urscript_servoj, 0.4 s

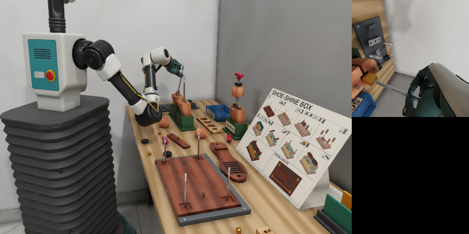R joints 22 29 130 13 -86 -43, 517 -371 234, 48 -64 -60, 79 61 -3, 0, tips 18 35 106, 19 53 108, 6 45 63, -10 42 56, -22 42 51. Torso joints 274. Base. Camera -941 -883 536, 88 33 -33, 35 -94 -1
servoj([0.3798, 0.4985, 2.2743, 0.2192, -1.5017, -0.7577])
rq_move(255)
set_thumb([0.018, 0.035, 0.106])
set_index([0.019, 0.053, 0.108])
set_middle([0.006, 0.045, 0.063])
set_ring([-0.010, 0.042, 0.056])
set_little([-0.022, 0.042, 0.051])
set_torso([0.274])
set_base([0.000, 0.000, 0.0000])

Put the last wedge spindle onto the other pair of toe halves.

servoj([0.3493, 0.4474, 2.2839, 0.1450, -1.4662, -0.8127])
rq_move(254)
set_thumb([0.018, 0.042, 0.103])
set_index([0.020, 0.048, 0.104])
set_little([-0.021, 0.042, 0.051])
set_base([0.000, 0.000, 0.0001])
